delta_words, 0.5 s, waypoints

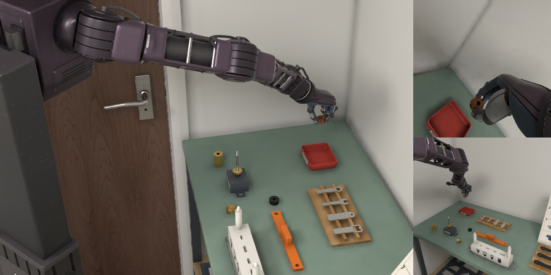R 275 1041 1581, 13 99 6, 91 -14 39, 18, tips 13 22 104, 20 54 106, 5 51 105, -8 36 47, -18 35 43. Base. Camera 2041, -2 57 82, 100 4 0

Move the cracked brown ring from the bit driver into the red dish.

R down 39 close 15t501516496i498488496m501496498r500500500l500500500 B500500500
